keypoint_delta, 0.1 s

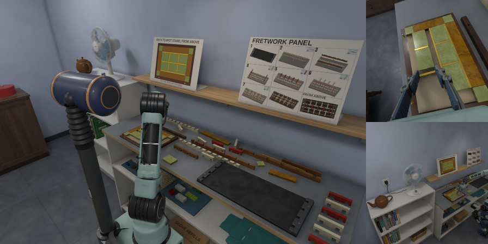R -241 668 1174, -37 86 35, 68 0 73, 49. Base. Camera 694, -2 43 90, 100 4 0

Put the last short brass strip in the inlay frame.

R500500500490500489510500511 B500500500
